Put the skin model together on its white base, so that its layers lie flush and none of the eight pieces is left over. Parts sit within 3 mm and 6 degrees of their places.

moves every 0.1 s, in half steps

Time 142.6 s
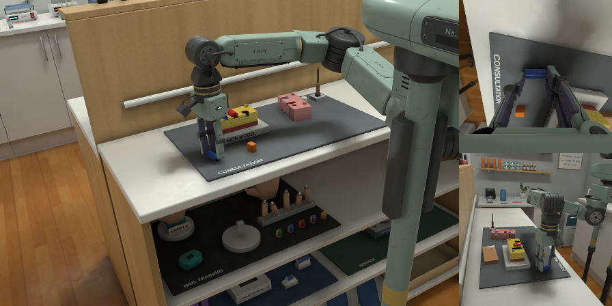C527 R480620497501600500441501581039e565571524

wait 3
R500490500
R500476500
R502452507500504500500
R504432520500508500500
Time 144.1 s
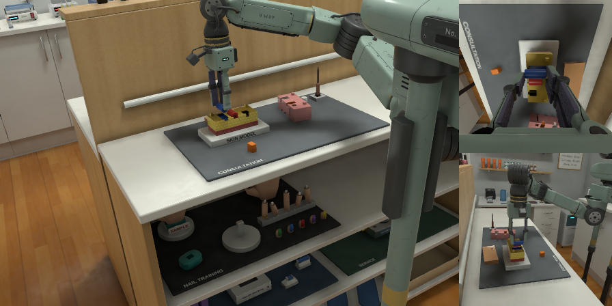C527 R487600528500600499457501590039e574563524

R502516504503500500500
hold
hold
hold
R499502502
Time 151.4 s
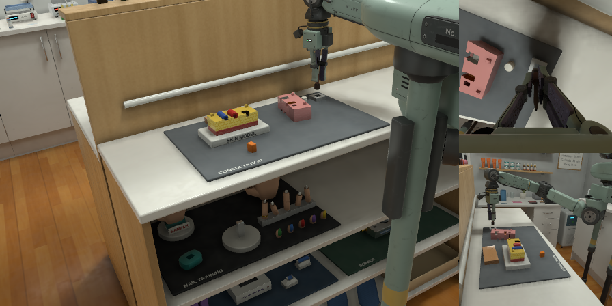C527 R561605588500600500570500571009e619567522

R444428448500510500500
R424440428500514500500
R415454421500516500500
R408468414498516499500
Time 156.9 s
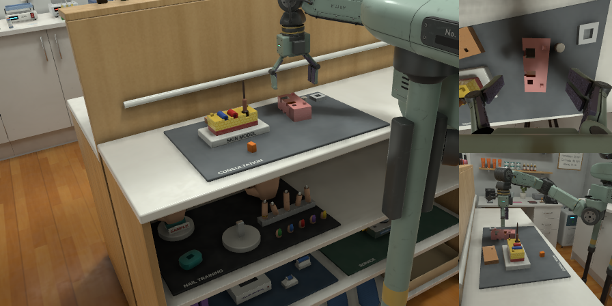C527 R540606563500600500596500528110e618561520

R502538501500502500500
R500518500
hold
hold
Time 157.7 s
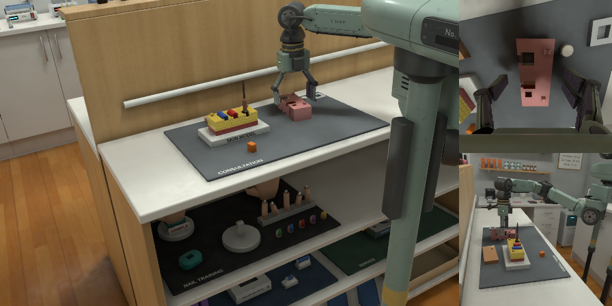C527 R539616563500600500596500527098e619565521

R500518500500500500460
R500506500500500500461
R500500500
hold
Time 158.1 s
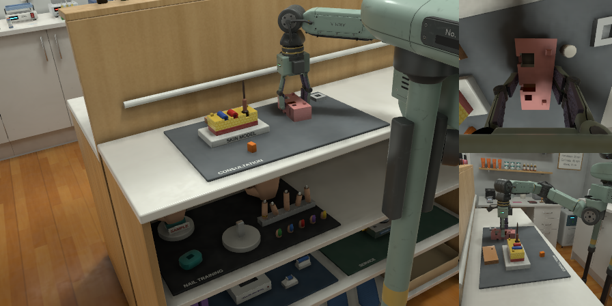C527 R539618563500600500596500527057e619566521

hold
hold
R500490500500498500500
R500476500500494500492
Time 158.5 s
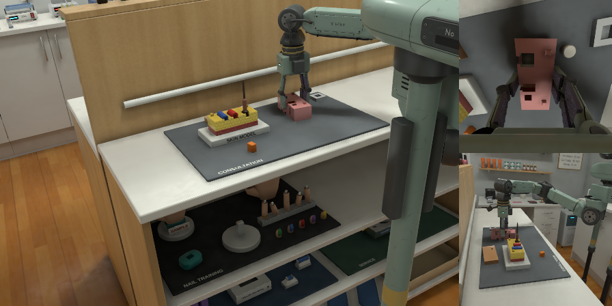C527 R539618563500600500596500528056e619566521

R498454499500484500500
R495436496500472500500
R488416492500460500500
R479404487500448500500
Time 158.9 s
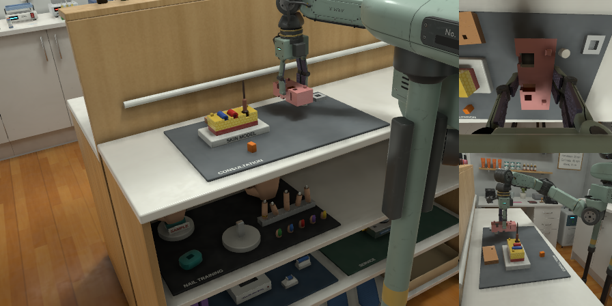C527 R538603562500600500587500549055e617561520

R469398478500438500500
R458402472500430500500
R445408465500426500500
R438422459500426500500
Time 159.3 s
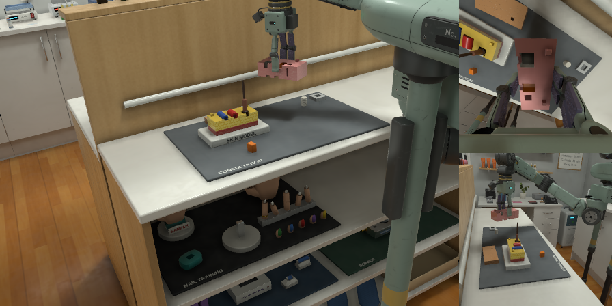C527 R528584556500600500553500585055e607554520

R429434454500426500500
R423444448500426500500
R416456445500426500500
R413468442502428501500
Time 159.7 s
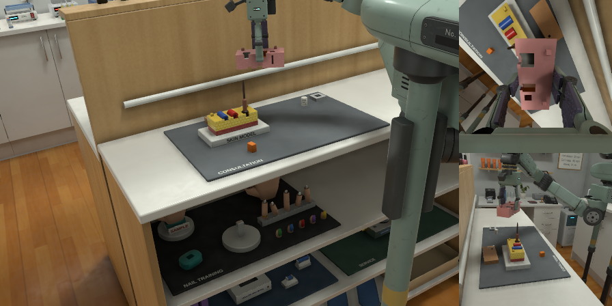C527 R512573545500600500503500600056e592551520

R411482441502432501500
R416494445500442500500
R426508451500452500500
R441518461500462500500
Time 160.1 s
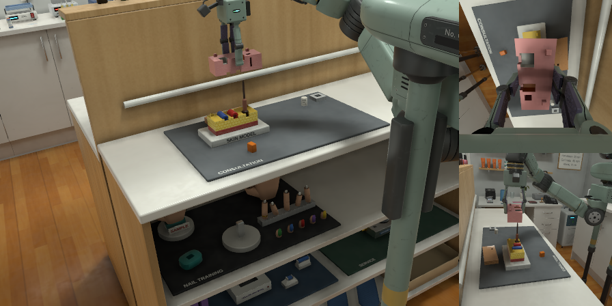C527 R496573534500600500464500593055e577551519

R466524478499476502500
R487522491499488502500
R498514499
hold
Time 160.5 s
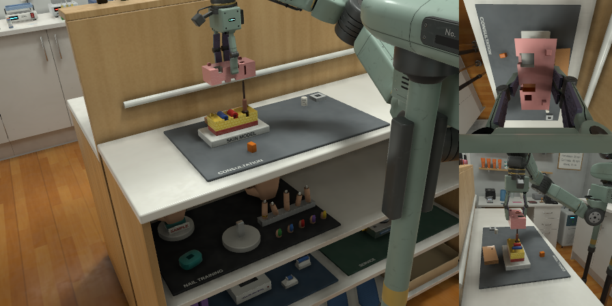C527 R493577532500600500456500590055e574553520

hold
R498508499
R498524499502500501500
R498548499
R500564500
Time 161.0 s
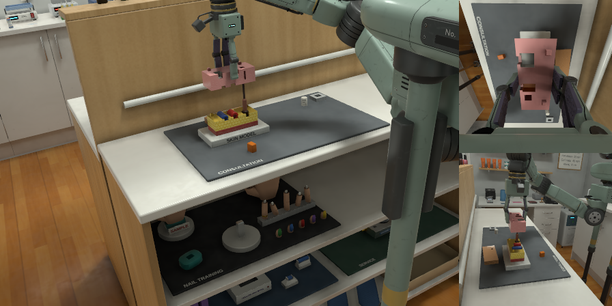C527 R492582532499600500456499590055e576555521

R502572501
R500570500
R500554500
R500536500
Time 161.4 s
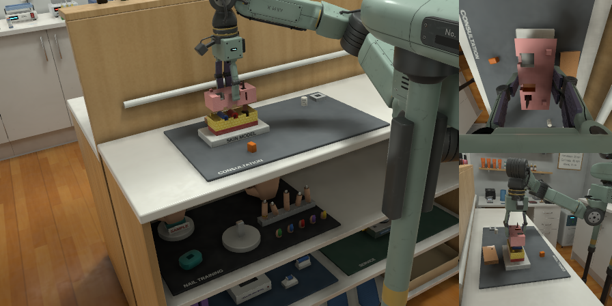C527 R492596532499600500457500590055e579562524

R500516500
hold
hold
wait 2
R501500498
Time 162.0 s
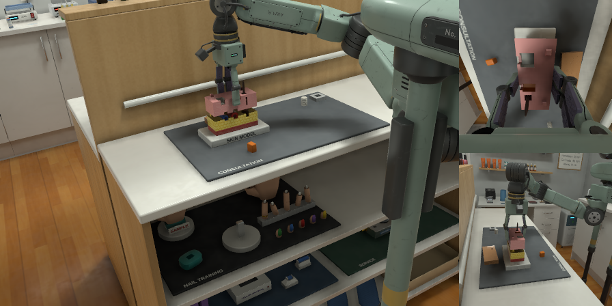C527 R492598532499600500457500590055e579563525

R501504498
R500510500
R500512500
R500510500
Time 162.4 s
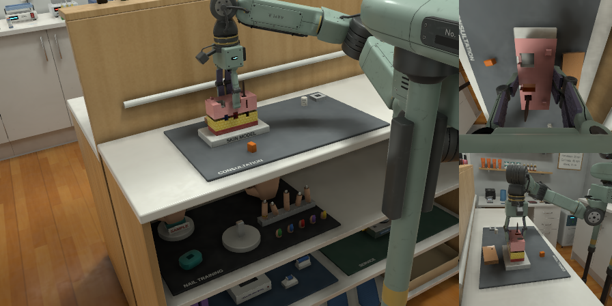C527 R493601532499600500457500590055e580564525

R500508500
R500508500
hold
hold
hold
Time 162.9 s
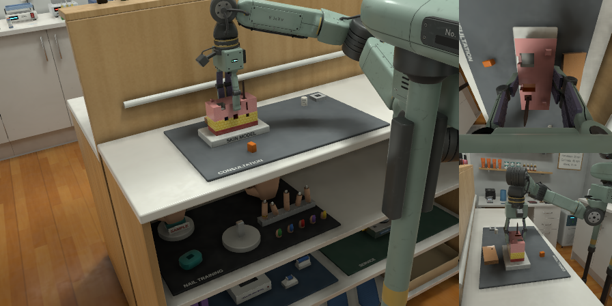C527 R492602532499600500457500590055e580565525

R500500500500500500510
R500500500500500500509
hold
hold
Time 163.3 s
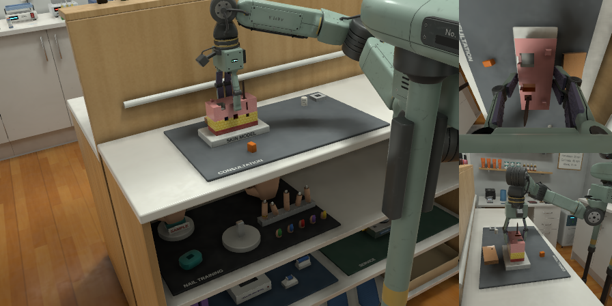C527 R492602532499600500457500590065e580565525

hold
hold
R500490500500500500508
R502476501
R512456508500502500500e501486496
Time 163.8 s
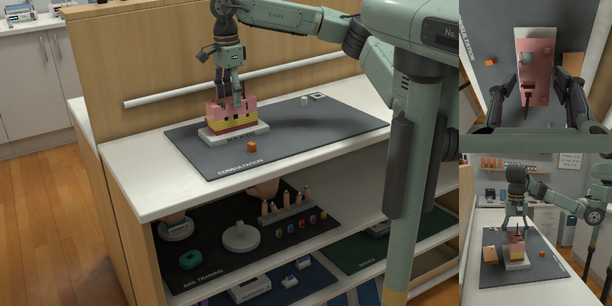C527 R493600532499600500457500590070e579564525

R525444520500506500500
R554446545500510500500
R581456566501514498500
R599468579498516499500
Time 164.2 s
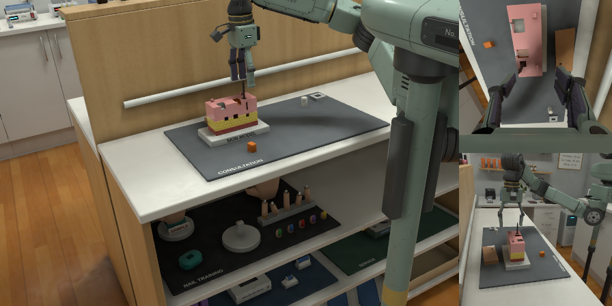C527 R505588542500600501464499593073e586560524

R602480581498516499500
R606490585500518500500e573496495
R606494588501520498500e571482485
R608500586501520498500e564484484
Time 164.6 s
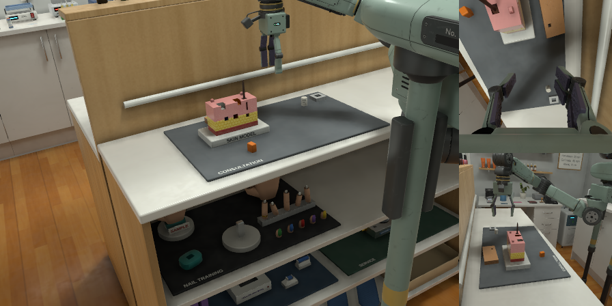C527 R527586560500600500476500597073e601559523

R605508584500518500500
R605520584500518500500
R597536580498516499500
R567568554501510498500
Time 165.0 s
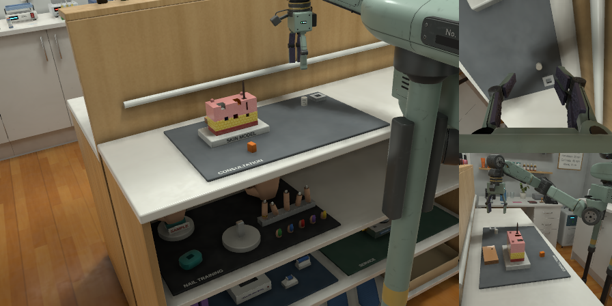C527 R547591576499600499488501599073e611560521

R531598525501504498500
R509604508
R500588503
R498560499
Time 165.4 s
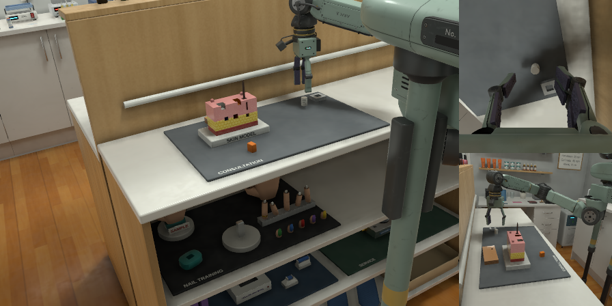C527 R550611578500600499489501599073e618570523

R498536499
R500516500
hold
hold
hold
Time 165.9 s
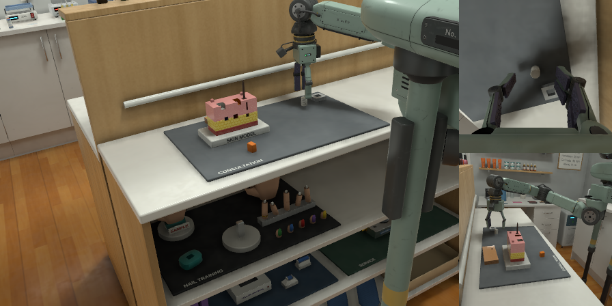C527 R550614578500600500489500599073e619572523

R498508499500500500460
R497516497500500500460
R497520500500502500460
R499518502500502500460
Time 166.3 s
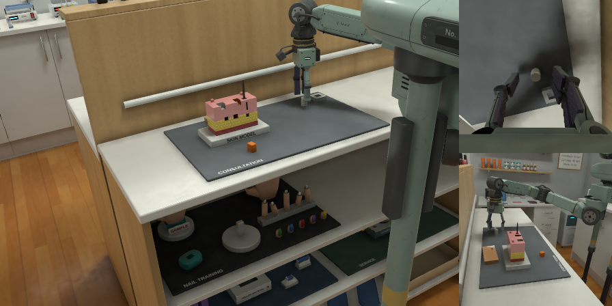C527 R549617578500600500490500599057e619573523

R500512500500500500460
R501504498500500500461
hold
R500500500
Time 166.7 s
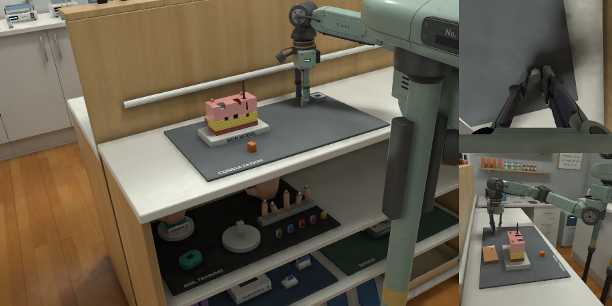C527 R549618578500600500490500599021e619574523

hold
hold
R500490500
R498476499500502500493
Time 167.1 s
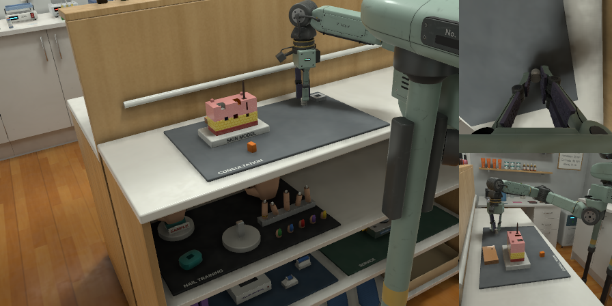C527 R549617578500600500490500599018e619574523

R497450497500508500504
R491430492500514500500
R476408482500520500500
R461394469500526500500
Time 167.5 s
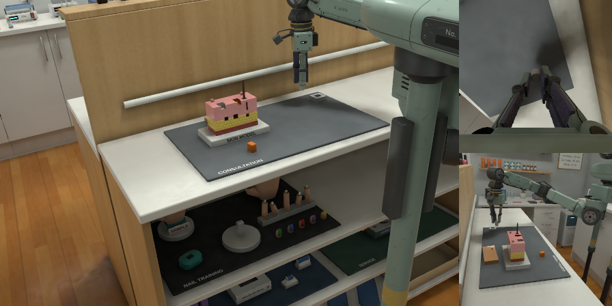C527 R547604576500600500499500600018e616567522

R442394454500532500500
R430406444500536500500
R416422432500538500500
R410434424500538500500
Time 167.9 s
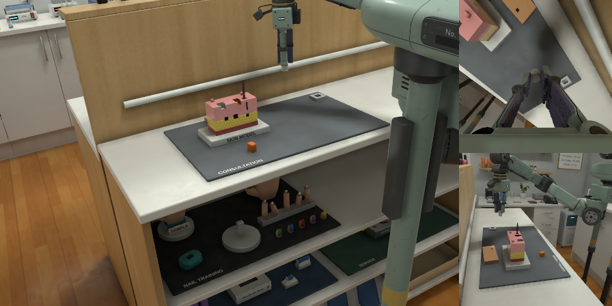C527 R531583563500600500527500596018e605555520

R405448420500538500500
R403460420497538500500
R397472417497538500500
R397480415499538502500
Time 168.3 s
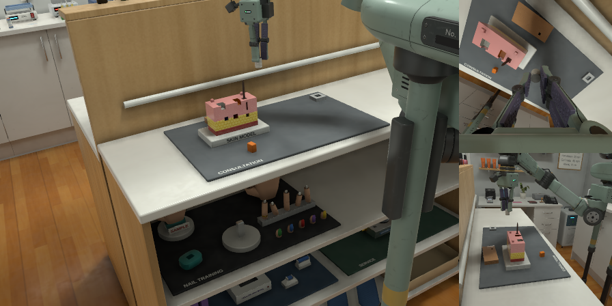C527 R511575546500600499551500586018e591547518

R397490415502538501500
R397500415499536502500
R403520420499532502500e425516501
R416540432499526502500e437530508
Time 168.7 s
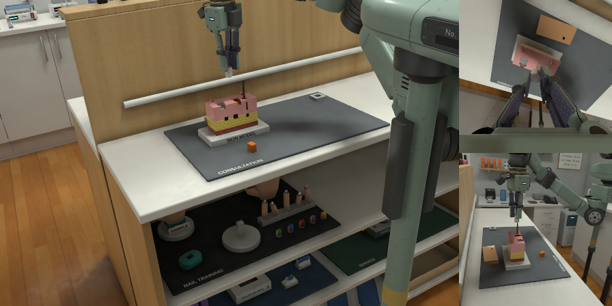C527 R490577529500600499570501571018e576545515

R448562457499516502500e467534514
R479570482
R500558500
R502536504
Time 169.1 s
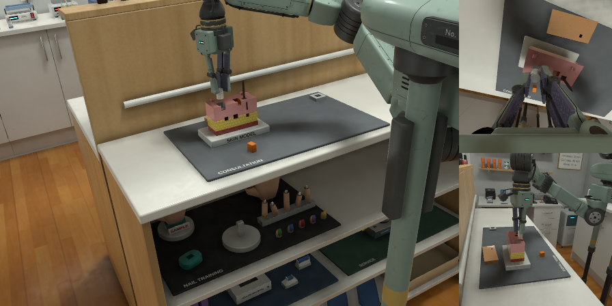C527 R486588525500600499573501568018e573551518

R502518501
hold
hold
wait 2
R500502500501500498500
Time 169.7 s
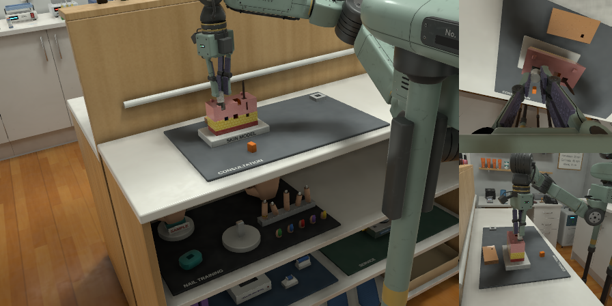C527 R486590525499600499573501568018e573552519

R498506499
R498510499
R500512500
R502512501
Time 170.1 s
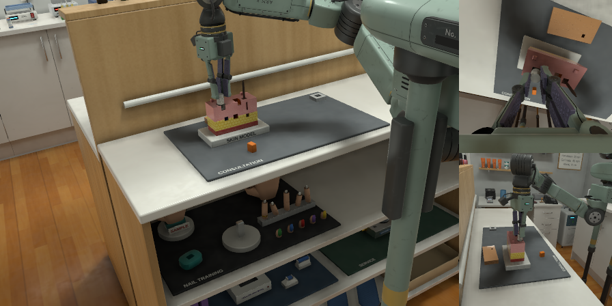C527 R486592525500600499573500568018e573553519

R500512500
R500512500
R500514500
R500514500
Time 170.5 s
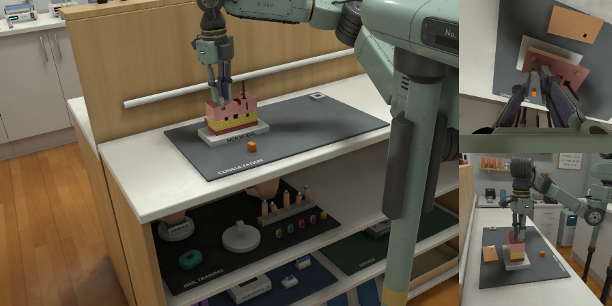C527 R486595525500600499573500568018e574554520

R500512500
R499506502
hold
hold
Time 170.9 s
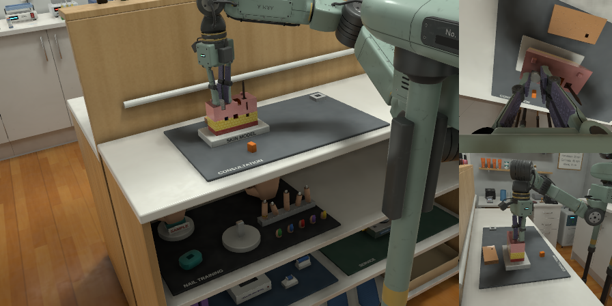C527 R486596525500600499573501568018e574554520

hold
R500500500500500500510
hold
hold
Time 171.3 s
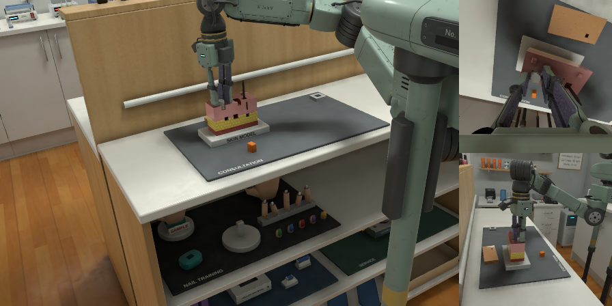C527 R486596525500600499573500568028e574554520

hold
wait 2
R503496497500502500540
R505494494500508500540
R512494486502518501540
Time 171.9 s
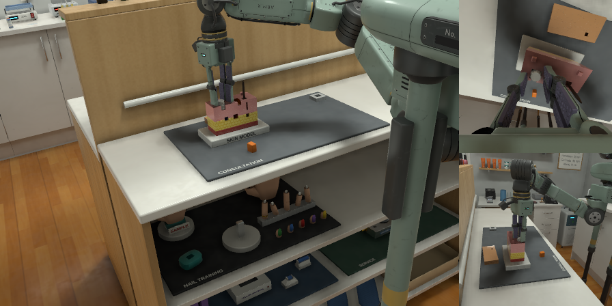C527 R486595525500600499575500566033e574554520

R516498479500530500540
R522500472500542500535e526492501
R528502468500552500500e527506508
R532506464500562500500e530508508
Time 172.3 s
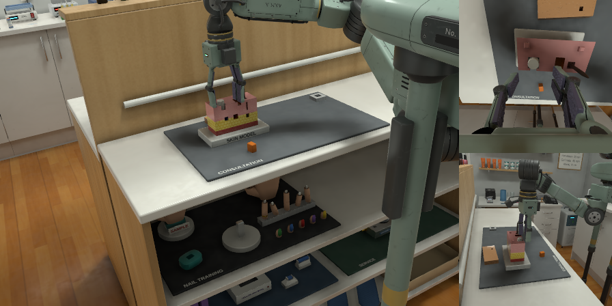C527 R490595519499600500590500543067e579552520

R533508462498568499500e527512508
R530510463498572499500e530506505
R530512465500572500500e528498501
R530516465500574500500e527508505
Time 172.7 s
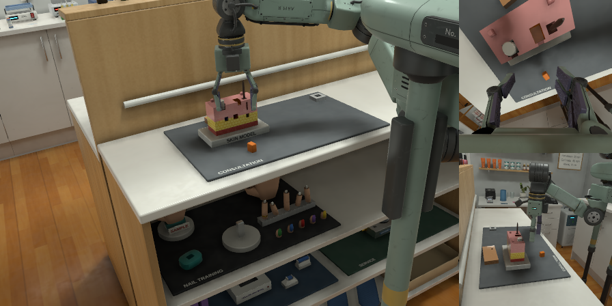C527 R497597512499600500600501495075e586553521

R530520465498574499500e526506504
R525528469498572499500e522512506
R522534472500572500500e517516507
R518540476500568500500e516512506
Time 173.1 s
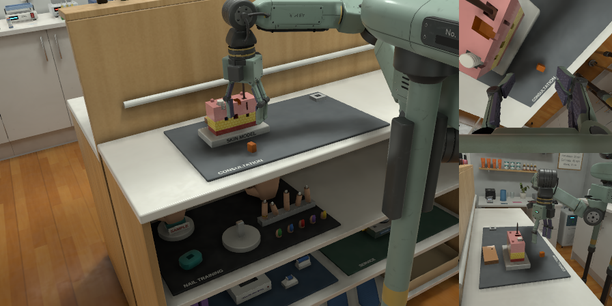C527 R502603505500600501584501446075e590556522

R513542485498560499500
R508544494498544499500
R503542497499528502500
R501536498499514502500
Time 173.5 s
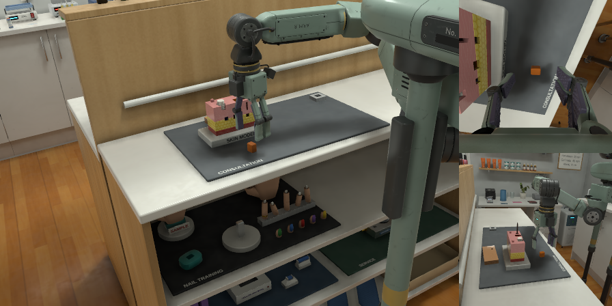C527 R504612503500600500562500421075e593556523

R501526498
R500514500
hold
hold
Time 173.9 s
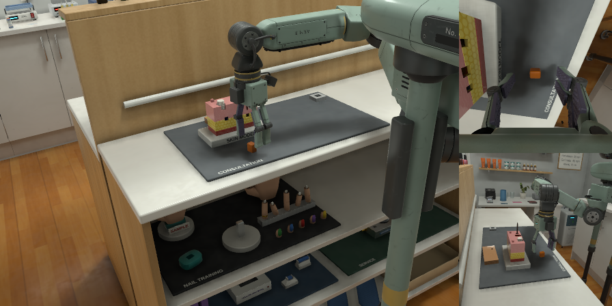C527 R504615503500600500560500420075e593557523

hold
R500508500501500498460
R499514502501500498460
R500518500500500500460
R500514500500500500460
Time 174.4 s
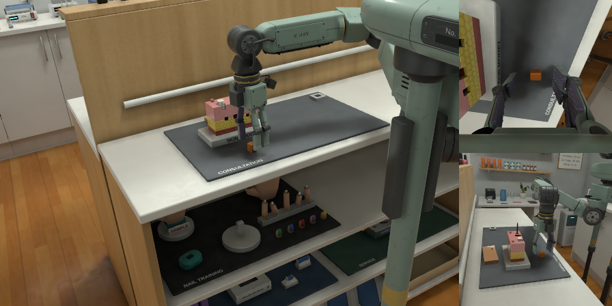C527 R504618503500600500560500420060e592558523

R500510500500500500460
R498504499500500500465
hold
hold
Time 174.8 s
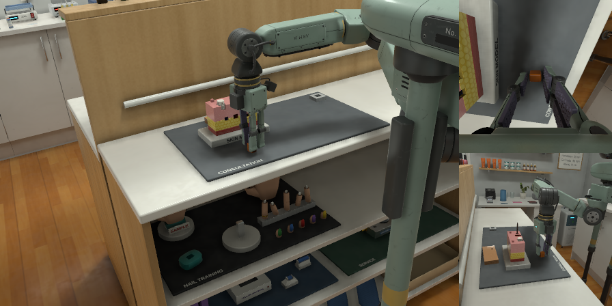C527 R504619503500600500560500420025e592558524

hold
R500500500500500500492
hold
hold
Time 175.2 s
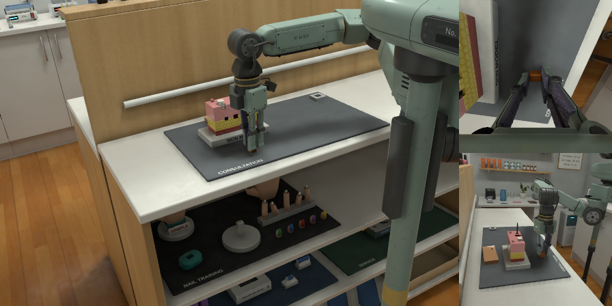C527 R504619503500600500560500420021e592558524

R500490500500500500504
R499480502
R500462503501502498500
R499444504504506498500
